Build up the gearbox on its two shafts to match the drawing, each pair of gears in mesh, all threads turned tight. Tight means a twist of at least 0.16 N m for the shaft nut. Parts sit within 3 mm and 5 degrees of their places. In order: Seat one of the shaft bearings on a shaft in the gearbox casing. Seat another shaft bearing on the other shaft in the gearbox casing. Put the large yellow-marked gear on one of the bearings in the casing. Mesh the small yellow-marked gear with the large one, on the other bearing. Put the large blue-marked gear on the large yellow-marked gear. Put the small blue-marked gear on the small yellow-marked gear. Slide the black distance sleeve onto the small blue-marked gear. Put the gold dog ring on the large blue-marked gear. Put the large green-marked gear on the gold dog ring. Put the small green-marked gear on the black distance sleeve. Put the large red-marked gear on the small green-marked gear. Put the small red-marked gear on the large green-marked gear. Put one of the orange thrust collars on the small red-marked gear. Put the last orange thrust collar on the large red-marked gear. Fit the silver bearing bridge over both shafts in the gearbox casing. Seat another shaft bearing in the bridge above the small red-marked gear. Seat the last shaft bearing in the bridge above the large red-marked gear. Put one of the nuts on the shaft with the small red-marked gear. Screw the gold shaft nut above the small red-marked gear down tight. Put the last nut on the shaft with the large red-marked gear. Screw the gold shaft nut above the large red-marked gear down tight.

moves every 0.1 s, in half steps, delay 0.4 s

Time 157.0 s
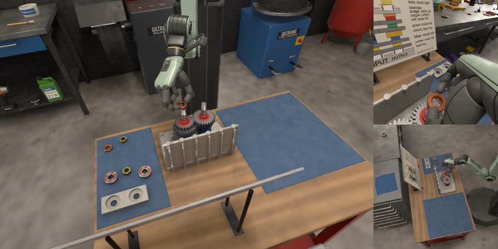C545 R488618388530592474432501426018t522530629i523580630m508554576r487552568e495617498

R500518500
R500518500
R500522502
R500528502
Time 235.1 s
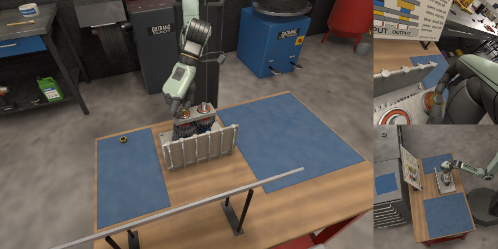C545 R488624388500600500437500423011t519536628i525576631m508554576r487551567e497609490

R500500502502518500500
hold
Rt508514494
hold
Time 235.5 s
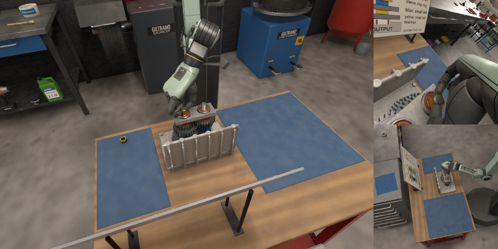C545 R488624388500600500419500441011t518535629i525576631m508554576r487552567e499607485

Rt507511495i501488494
Rt502504499i500496499
R500500502t500499500i500501500
R500498500
Rt500499500
Rt500498500i500501500
R500498500t500496500i500503499
R496492503500498500500t501492500i499508499m500499504r500498503
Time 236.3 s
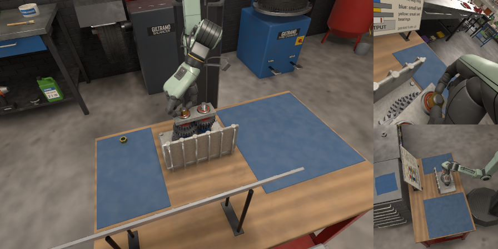C545 R488624388501600501418501443013t518534629i525578632m508554576r487552567e500607484

R491488508500494500500t503494500i498507500m500498508r500497507
R477496517500486500500t503498500i498504500m500498509r500497508
R461508527500478500500t503501500i499500500m500500507r500499507
R446520527500470500500m500500505r500500505
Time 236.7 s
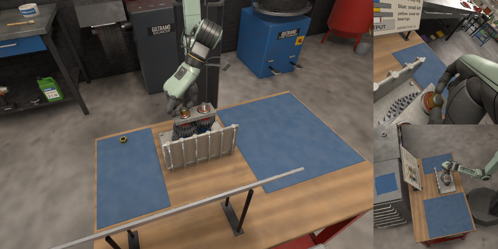C545 R488623389500600501418501443019t518529629i525582631m508554577r487551568e499607484

R437526519500466500500m500500504r500500504
R431530512500466500500
R430534506498466500500
R431536502498466500500
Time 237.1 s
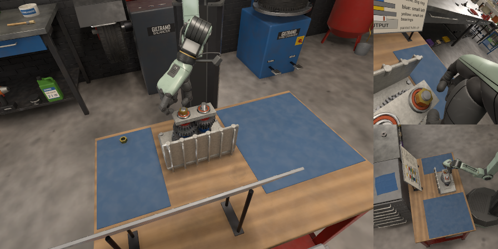C545 R480624393500600501428501430022t522527629i523585631m508552587r487549577e496609492

R429536500498466500500
R428538497498466500500
R427538495500466500500
R430538496500466500500
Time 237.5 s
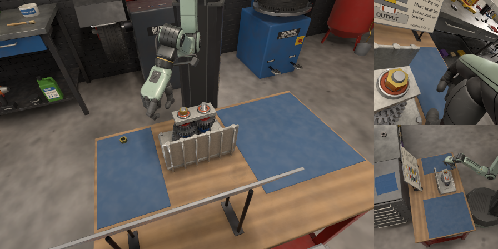C545 R466631395500600501447501415022t522527629i523585631m508552589r487548580e494610498

R430538496498466500500
R430538498498466502500
R430536498498468502500
R432536498500468500500
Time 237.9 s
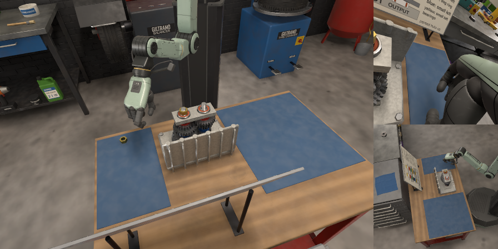C545 R451639394501600502471502404022t522527629i523585631m508552589r487548580e491609497

R432536498500466500500
R434536497500466502500
R436534499500468502500
R449526498500474500500
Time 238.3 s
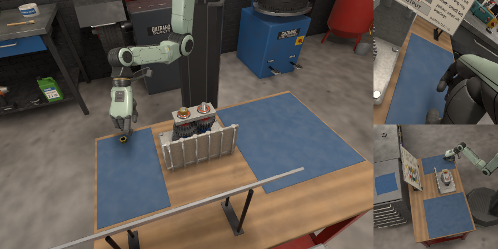C545 R433649394500600501500501400022t522527629i523585631m508552589r487548580e481607489

R465518499500482500500
R484508499
hold
hold
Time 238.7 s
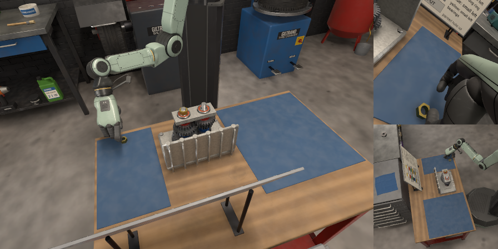C545 R420656393500600501524501403022t522527629i523585631m508552589r487548580e469603481

hold
hold
R509514502
R518528507
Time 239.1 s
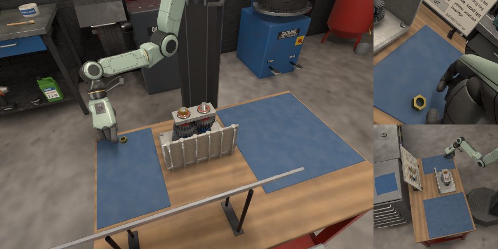C545 R417657393500600501528501404022t522527629i523585631m508552589r487548580e466602479

R520536508
R515538505
R511532502
R504524501
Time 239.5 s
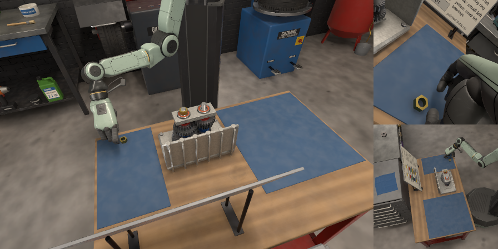C545 R419659393500600501528501404022t522527629i523585631m508552589r487548580e467602480

R500512500
hold
hold
hold
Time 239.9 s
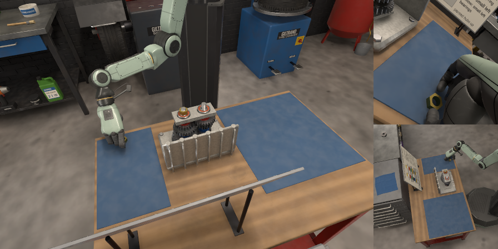C545 R422667394500600501528502404022t522527629i523585631m508552589r487548580e470603481

Rt500502500i500498500
Rt500505500i500495500
Ri500495500
Ri500495500
Ri501495500
Rt500502500i501494500
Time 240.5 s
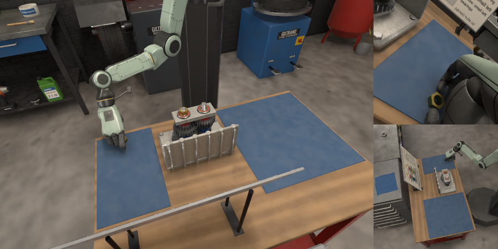C545 R422668394499600501528501404020t522528629i523584631m508552589r487548580e470603481

Rt501503500i501494500
Rt500500499i500499499
Rt500502498i500497497m500500498r500500498
Rt501506497i501494496m500500496r500500496
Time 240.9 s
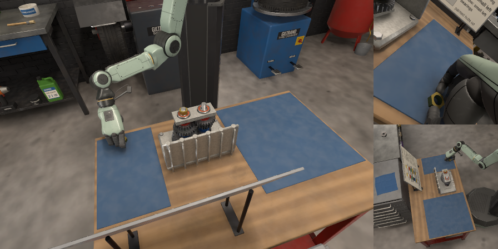C545 R422668394499600501528501404014t522532629i523578631m508552589r487548580e470603481

hold
Rt500507498i501492498m500500496r500500496
Rt500506498i501492497m500500496r500500497
R500494500m500500496r500500497
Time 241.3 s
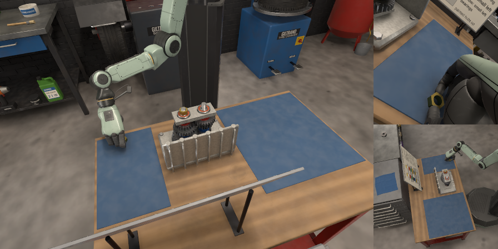C545 R422668394499600501528501404012t522533628i524575630m508552588r487548578e470603481

R502484500m500500496r500501497
R504474499
R510464500500498500500m500500496r500501497
R528448498500496500500
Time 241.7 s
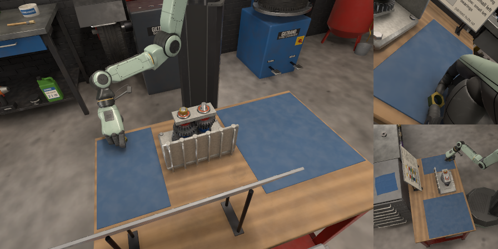C545 R422667394499600501528501404010t522535629i523576631m508552583r487549574e470603481

R549434498500496500500m500501497r500501497
R563430497500496500500
R571432498502496500500
R575432497502494498500m500501499r500501499
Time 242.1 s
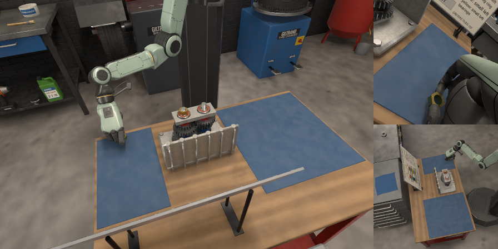C545 R423662394499600501528501404010t522535629i523576631m508552579r487550571e471604482

R577434496500494498500
R577436496500494498500
R579436496502494498500
R581438496502492498500
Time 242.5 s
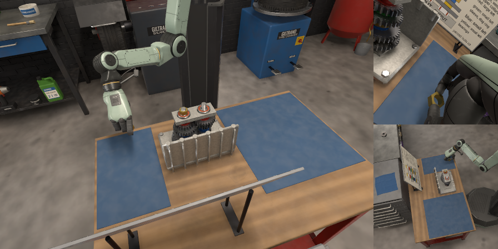C545 R436647394498600501531501405011t522535629i523576631m508553576r487551568e477606485

R583440495502492498500
R585444495502494498500
R587450494500494498500
R591456494500492498500
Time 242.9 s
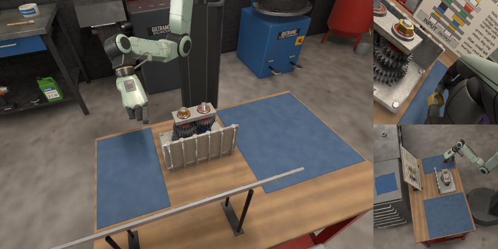C545 R455631393498600501536501407011t522535629i523576631m508554575r487551567e483607486

R593466493502492498500
R594480491502492498500
R592492489500494498500
R572504491500496498500
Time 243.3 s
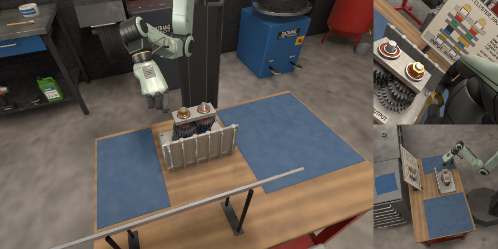C545 R474619392499600500541501409011t522535629i523576631m508554575r487551567e487607484

R546514495500496500500
R522512498
hold
R498498500500500498500
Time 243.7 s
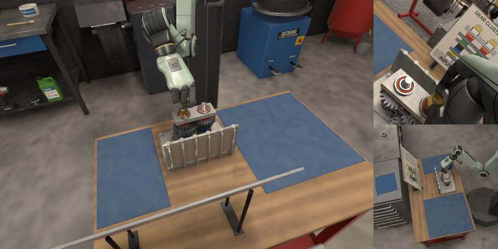C545 R492615390499600501545501411011t522535629i523576631m508554575r487551567e490607482

hold
R502500500
R513500505
R525500513
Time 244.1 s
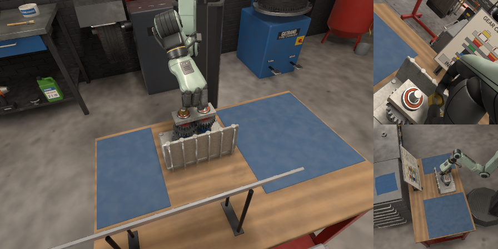C545 R498617389498600501546502411011t522535629i523576631m508554575r487551567e492607483

R530502516
R530506514
R520512510
R509516504
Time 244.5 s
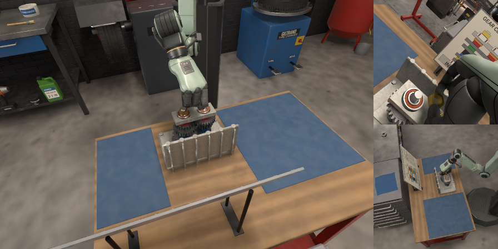C545 R500617390499600501546502411011t522535629i523576631m508554575r487551567e492607484

R502518502
R500516500
R500514500
R500514500
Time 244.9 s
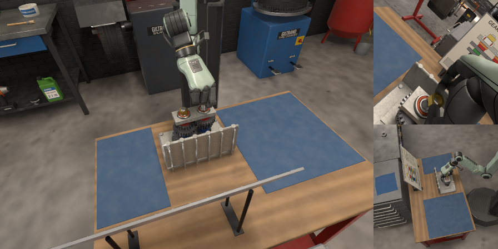C545 R505618393499600501546501411011t522535629i523576631m508554575r487551567e494608488

hold
R500502500500502500500
R498502500500514500500
R498502500500528500500
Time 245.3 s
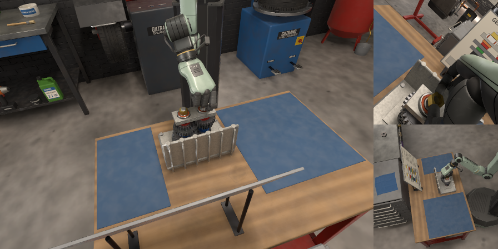C545 R506622393499600501546502411011t523535629i523576631m508554575r487551567e495609490

R498502500500534500500
R500502500500534500500
R500502500500536500500
R498502500500536500500
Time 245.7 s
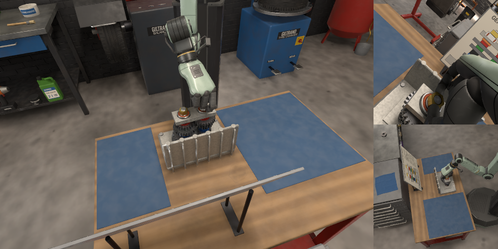C545 R506623393499600501540501408011t523535629i524576631m508554575r487551567e495609493

R500502500500534500500
R500502500500530500500t499505498i502491496
R500502500500518500500
hold
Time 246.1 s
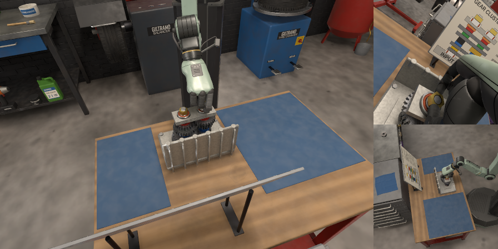C545 R506623393500600501514501401011t523535629i524576631m508554575r487551567e496609496

hold
Rt500504498i501493497
Rt500501499i500498499
Rt500499500i500501500
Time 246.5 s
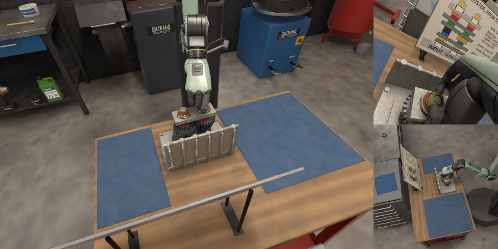C545 R506623393500600500496500400011t522535629i524576631m508554575r487551567e497609497

hold
Rt500499500i500501500
Rt500499500i500501500
Rt500496500i500503500
Rt500492501i499507499m500499504r500499504
Rt500489501i499510499m500498508r500499506
Rt499490504i498511502m500498509r500499506
Rt496491510i497509508m500500508r500499507
Rt496492514i497508512m500500506r500499506
